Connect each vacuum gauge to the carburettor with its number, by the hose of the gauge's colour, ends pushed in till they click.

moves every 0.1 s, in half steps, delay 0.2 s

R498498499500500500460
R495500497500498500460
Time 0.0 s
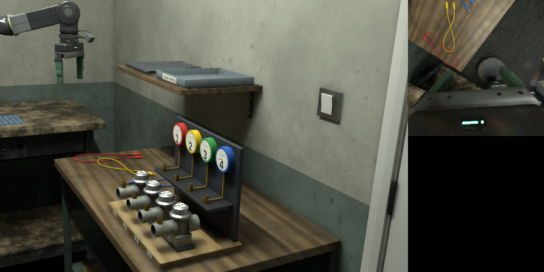C515 R387570670500600500468500405110e295524662

R491500497498494499460
R486502496493486498460
R481504493489478499460
R479506492485474500471
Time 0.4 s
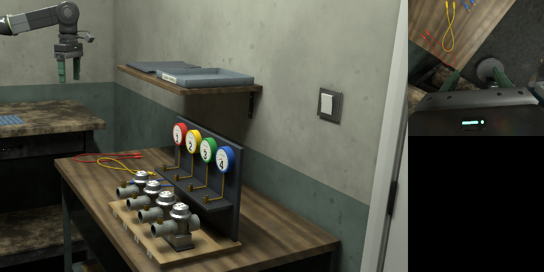C515 R386571669501600499472499404068e295524662

R478508490485472500500
R479508492485470500500
R479508492485470500500
R477508492486472502500
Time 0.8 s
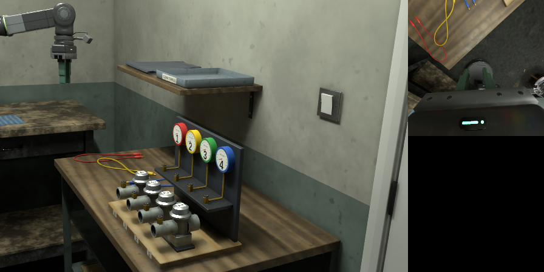C515 R382573668502599489492489401031e290522662

R479506492486472502500
R479506492487470504500
R478508490487470504500
R481506491487472504500
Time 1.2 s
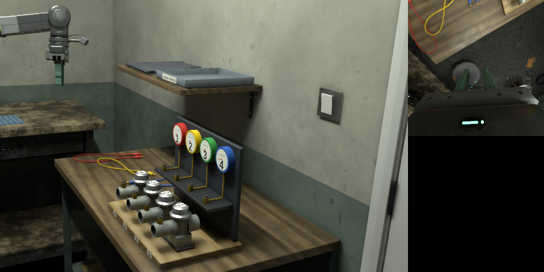C515 R378575666504598478514478403031e285520662

R481504493485474505500
R486504494489478504500
R488500495492484502500
R493498496496492501500
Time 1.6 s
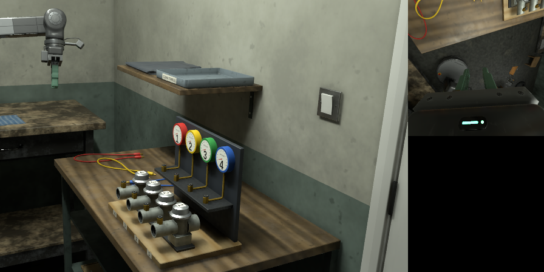C515 R374576665506595469535469412031e281519662

hold
hold
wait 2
R495498497
hold
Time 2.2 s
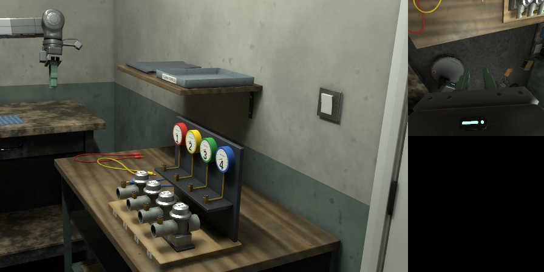C515 R373576665507594467540467414031e280519662

hold
hold
B501500500
B506498502
B515494505
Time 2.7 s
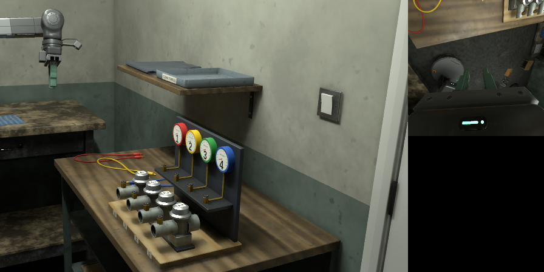C515 R373576664507594467540467414031e279519662

B526491509
R502500493 B536488512
B544485515
B550482517
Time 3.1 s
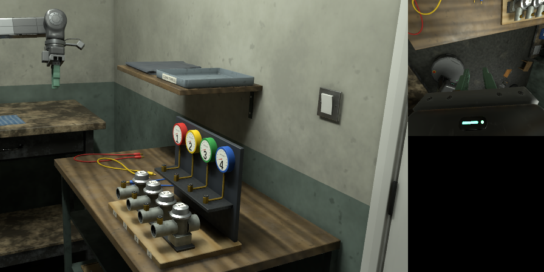C515 R377576663508594467541467415031e284519658

B556481519
B560480520
B562479521
B562479521
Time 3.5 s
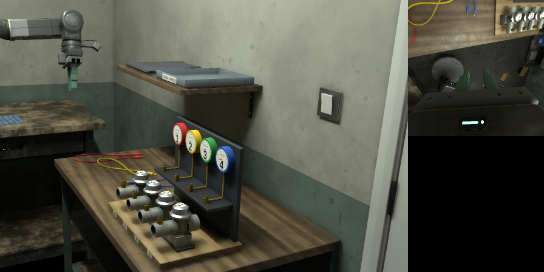C515 R395576656510594468545467417031e302518647

B560479521
B556480519
B552482517
B546485515
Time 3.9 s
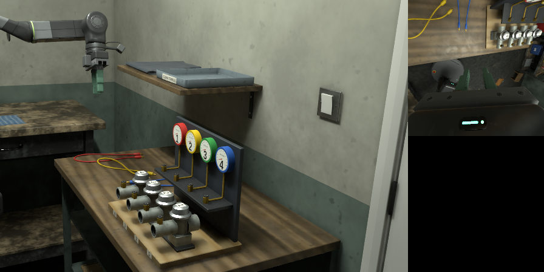C515 R419576649511594468551467420031e326519634

B537488513
B528490510
B518493507
B508497503
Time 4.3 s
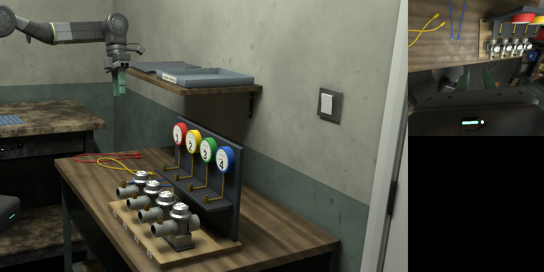C515 R436576644513594469554467423031e344518625

hold
hold
hold
hold
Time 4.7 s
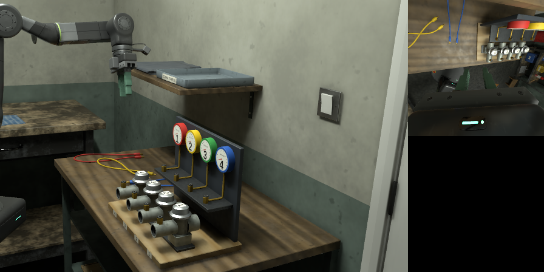C515 R440576644513594469555467423031e348518623

R499506502498494501500
R496514507496488501500
R496526514492478502500
R496536520490470503500
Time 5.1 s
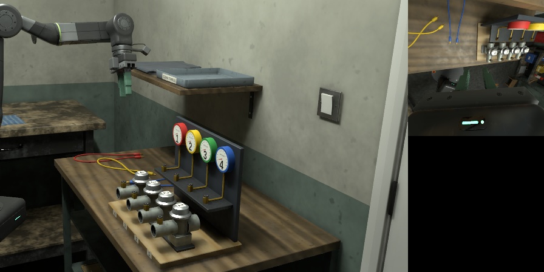C515 R440577644514594469557467425031e349519624

R496540522489466504500
R496540522489466504500
R496540522489466504500
R496540522489466504500
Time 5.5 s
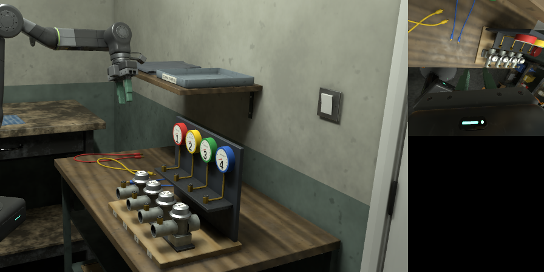C515 R439584648518592465572464441031e348519626

R496540522489466504500
R496542522489466504500
R497540524489466504500
R497538524489466504500
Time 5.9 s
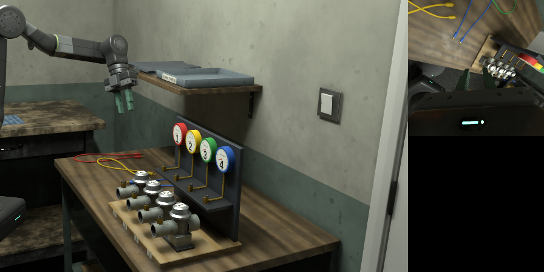C515 R439593654525589463585461465031e349519629

R496538522489466504500
R496538522487468504500
R497538524487468506500
R497536526489468505500
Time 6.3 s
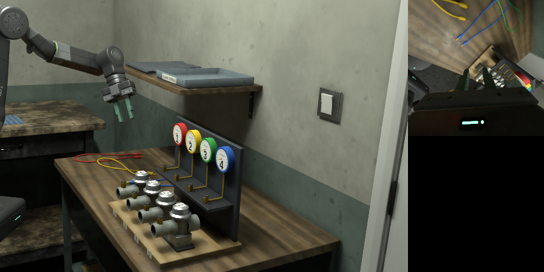C515 R439603659532586462592462492031e350520632

R497536524489468505500
R497536524487468506500
R497538524485468507500
R497538524487468506500
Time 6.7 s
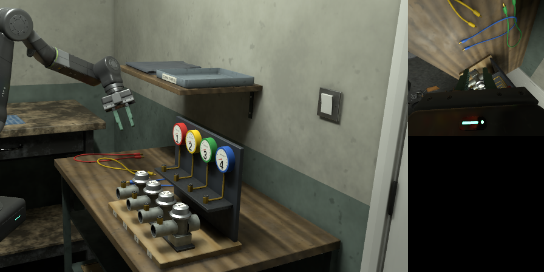C515 R438611665538584462592467519031e351522637

R497540524487468506500
R495540525487468506500
R495544525488468508500
R497544524488468508500
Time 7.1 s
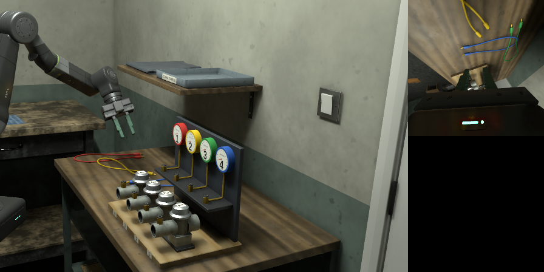C515 R438620671543582463586474544031e353524642

R497546524486468508500
R496546526486468508500
R496546526488468508500
R496548526488468508500
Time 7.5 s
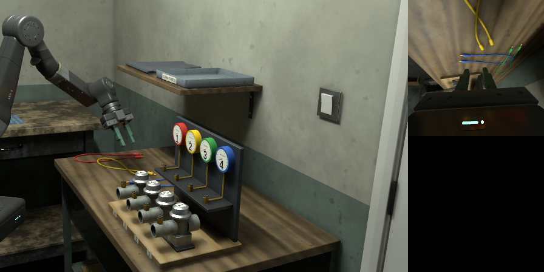C515 R437630677547581465574486566031e356528648

R496550522490472507500
R495548518492478507500
R497538509495486504500
R499528502
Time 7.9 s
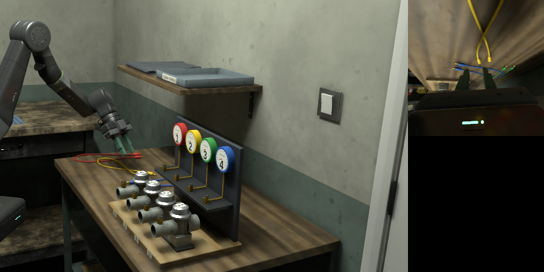C515 R437641683550581469557497582031e359532655

R499514498
hold
hold
hold
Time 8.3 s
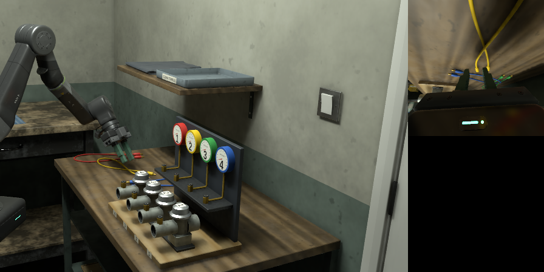C515 R436648685550581470551500586031e361535658

R519506486500496500500
R542514475500494500500
R560524465500492500500
R567530461502490499500
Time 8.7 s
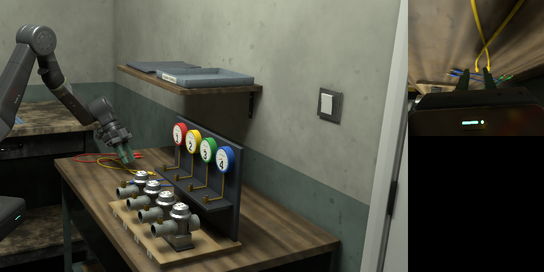C515 R439649683551581471550500587031e362535658

R551536468
R530536481500498500500
R512528492
R501516498
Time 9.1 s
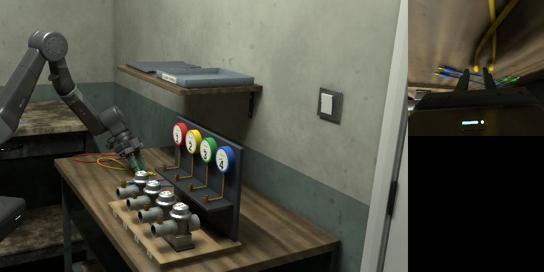C515 R452656676552581474546500589031e372539656

R498506499
hold
hold
R498502499
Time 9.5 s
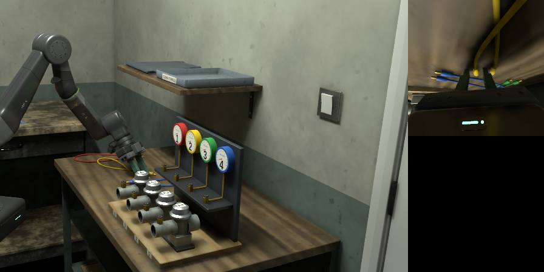C515 R453659675552581474546500589031e375541657

R498498499500500500470
hold
hold
hold
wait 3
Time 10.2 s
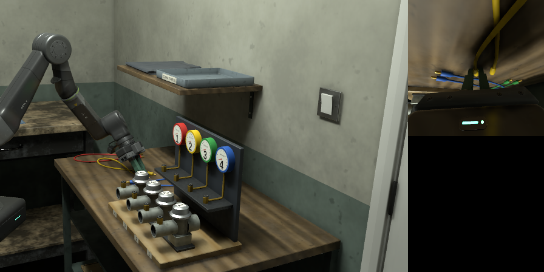C515 R453659675552581474546500589012e375541657

hold
R499484498
R499468496
R496456493506504500500
R493454490515508502500
R490466482521512502500
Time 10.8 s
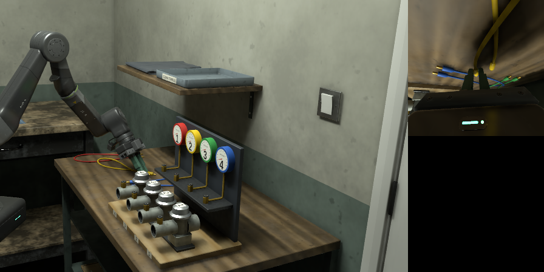C515 R453655675552581474546499589012e374540656

R489478476528514502500
R488484474532516503500
R486486473532516503500
R488486474531516505500
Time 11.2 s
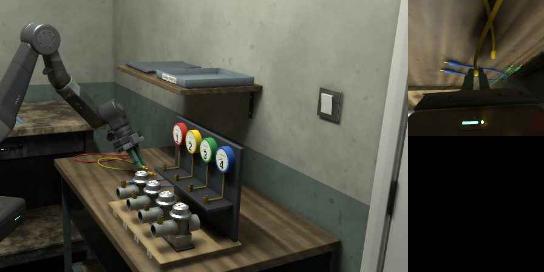C515 R451648671549586484554484583012e369533648

R489486476531516505500
R486486475531516505500
R486486475531514507500
R486486475532514509500
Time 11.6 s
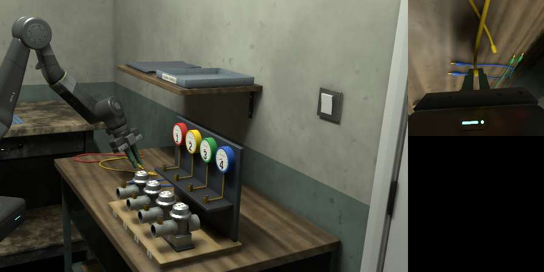C515 R448646666545589500564467569012e365528639

R486484473532516509500
R486484473531516507500
R486484475532514509500
R486484475533514511500
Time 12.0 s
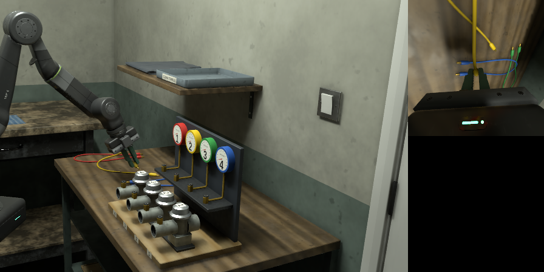C515 R445642660541589517574456551012e361524631

R486484475531516512500
R486482475531516512500
R486482475531514512500
R487482472531514512500
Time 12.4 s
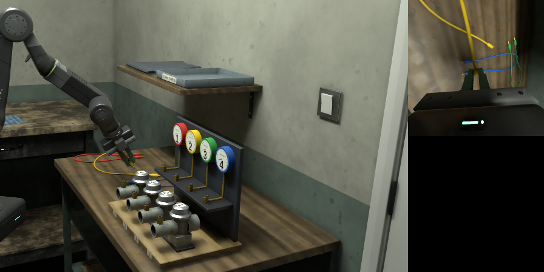C515 R443639655538586534582452531012e358521623

R487480472531516512500
R486480473529516514500
R486482473529516514500
R489480470529516514500
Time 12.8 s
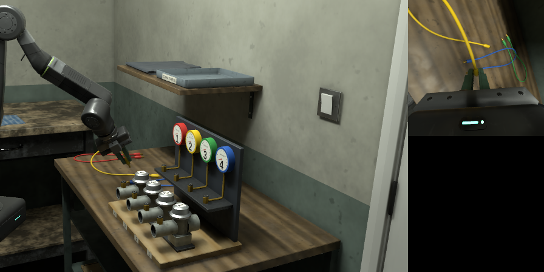C515 R440635649536580549588454510012e356519616

R488478468529516514500
R492478467529518514500
R499478463527518515500
R511476459526518515500
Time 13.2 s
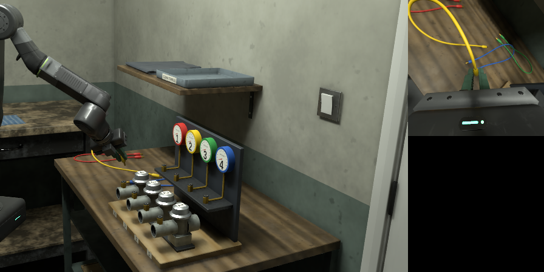C515 R438631642535571561593464489012e354519610

R524474455525520513500
R541472450523522514500
R553470442521524514500
R562468437519528515500
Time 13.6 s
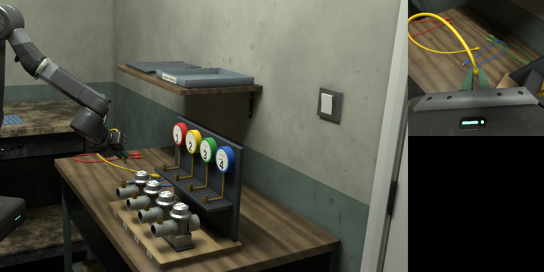C515 R442625633538562569592478469012e356519605

R566468436515530514500
R568468435512530513500
R569468433509532510500
R571468430505534509500
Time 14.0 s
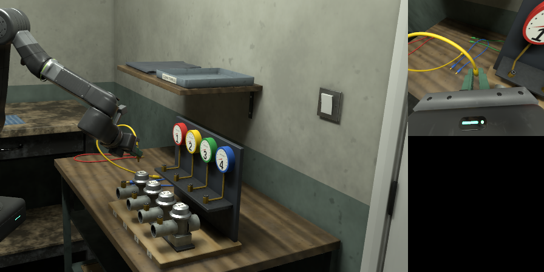C515 R456619619545558568585494448012e361521600

R569468431502536508500
R569468431501536504500
R569470431499534502500
R566476434498532501500
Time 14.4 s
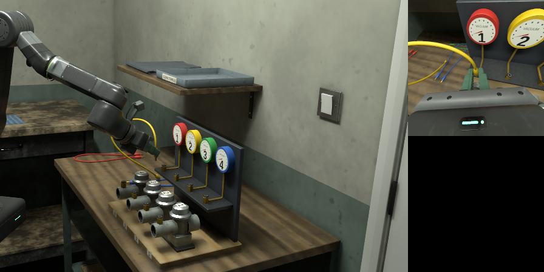C515 R472612603558558557569502428012e365523597

R556484443498530499500
R534506462497520497500
R516528483497510497500
R505532496
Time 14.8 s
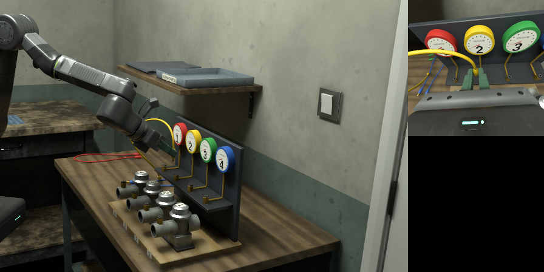C515 R485608590569559542551502414012e369525595

R500524500
R498512501
hold
hold
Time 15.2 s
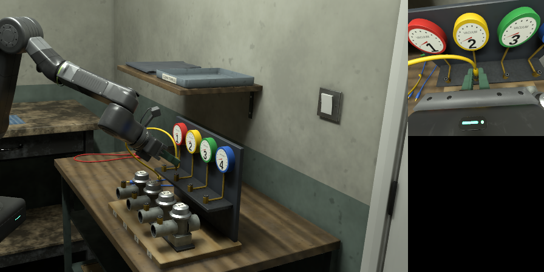C515 R487614588570559540549500413012e372527594

hold
hold
R497498503
R497498505
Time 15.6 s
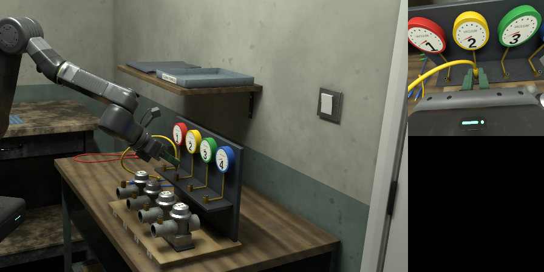C515 R487614588570559540549500413012e373527594

hold
hold
hold
hold
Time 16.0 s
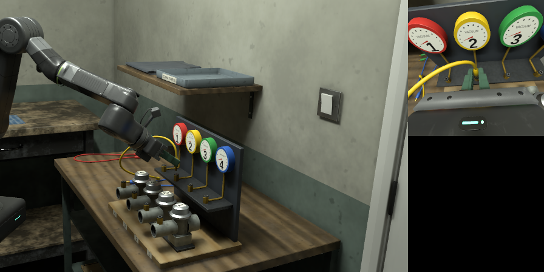C515 R487614589570559540549500413012e372527594

hold
hold
hold
hold
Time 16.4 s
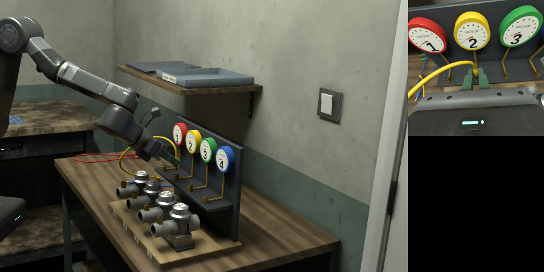C515 R487614589570559540549500413012e372527594

hold
hold
hold
hold
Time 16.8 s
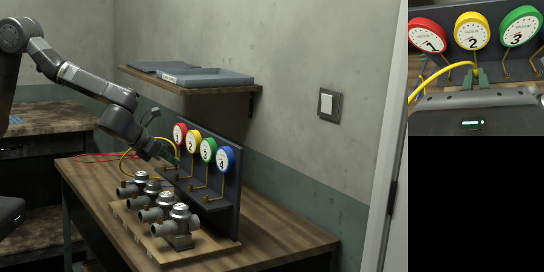C515 R487614589570559540549500413012e372527594

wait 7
R499506502
R501514504
R501518504
R498516501
R498510499
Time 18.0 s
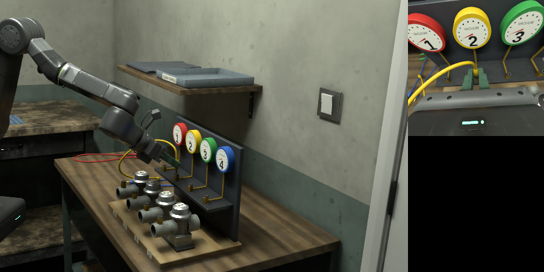C515 R487616589570559540549500413012e373527594

hold
hold
R498502501
R498504501502502499500
R496508501504500493500
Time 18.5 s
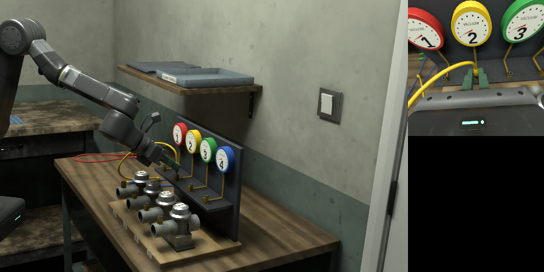C515 R487618589571558540549500413012e375528593

R496512501504500493500
R498512501499500504500
R501508502494500514500
R501510502491500517500
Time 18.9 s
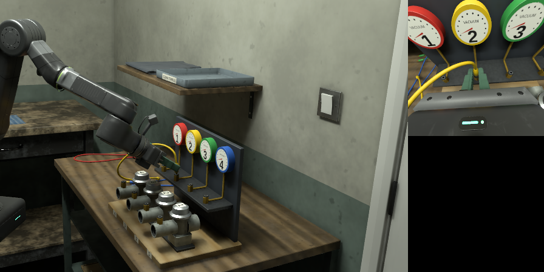C515 R487618589573554541549500413012e375528592

R501510502491500513500
R498516501497500505500
R496520501503500497500
R496520501505500494500
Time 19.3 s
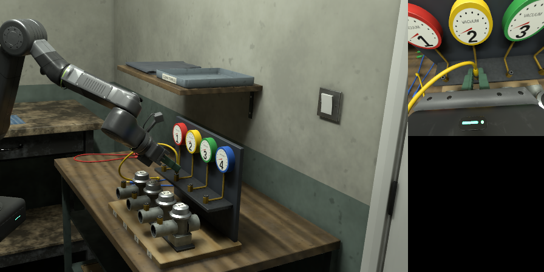C515 R487619589568563538549500413012e375528595

R496520501505500494500
R496514501505500494500
R496508501503500497500
R496502501497498505500
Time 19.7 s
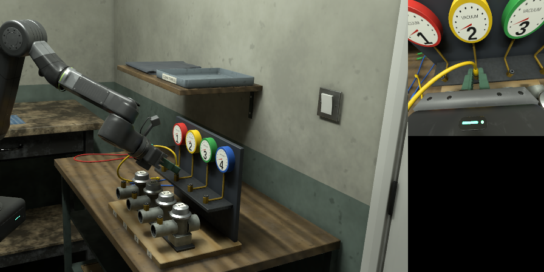C515 R487620589572557540548500412012e376528593

R499498502495498512500
R498496501496500507500
hold
hold
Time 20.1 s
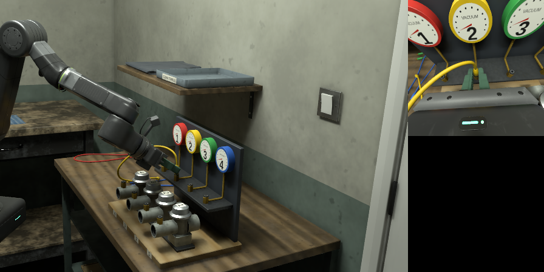C515 R487620589571558540549501413012e376528593

hold
hold
hold
hold
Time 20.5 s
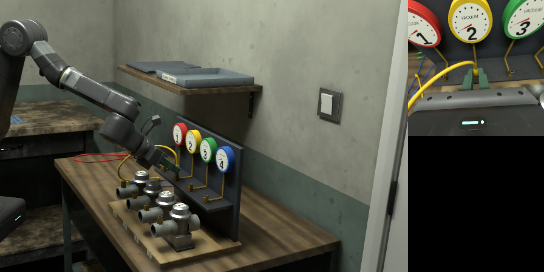C515 R487620589570559539549500413012e375528593

R496496501500500500519
hold
hold
hold
hold
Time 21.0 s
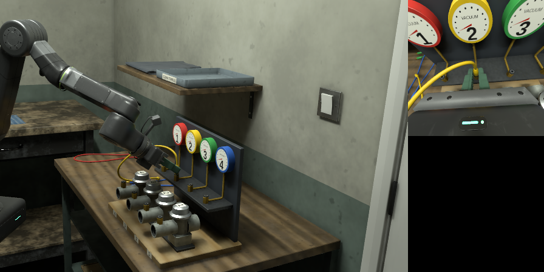C515 R487620589570559539549500413012e375528593

hold
R495498497
R488490493
R476478489
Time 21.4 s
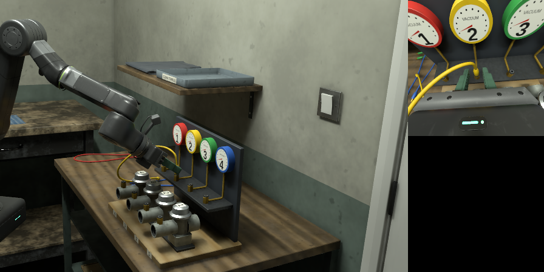C515 R487620589570559539549500413031e375528593

R463464482
R460450479501502504500
R469438482505504509500
R482430489510508514500
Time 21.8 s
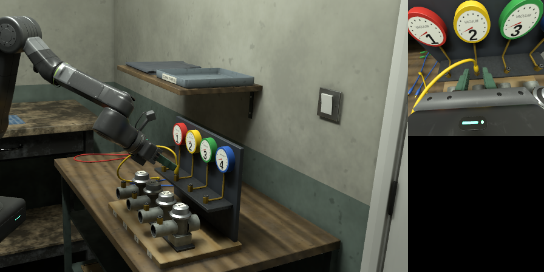C515 R482615586570559539549500413031e370525593

R491426492515514521500
R496426495516516524500
R499428496516518526500
R499430498516518526500
